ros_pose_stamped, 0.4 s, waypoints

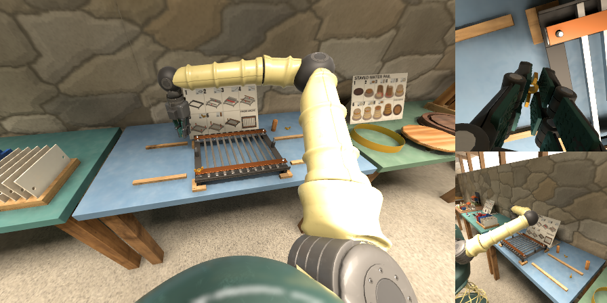R 734 -178 133, 2 -4 -100, -80 -61 1, 11. Base. Head -31 41. Camera 121 -43 522, 65 -39 -65, -52 -86 0
pose: {position: {x: 0.7342, y: -0.1783, z: 0.1328}, orientation: {x: 0.896, y: -0.444, z: 0.018, w: 0.013}}
gripper: {position: 0.0111}
base: {forward: 0.0000, left: 0.0000, turn_left: 0.000}
head: {pan: -0.543, tilt: 0.708}

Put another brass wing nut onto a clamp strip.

pose: {position: {x: 0.7546, y: -0.2399, z: 0.1157}, orientation: {x: 0.897, y: -0.442, z: -0.016, w: -0.008}}
gripper: {position: 0.0002}
base: {forward: -0.0001, left: 0.0001, turn_left: 0.000}
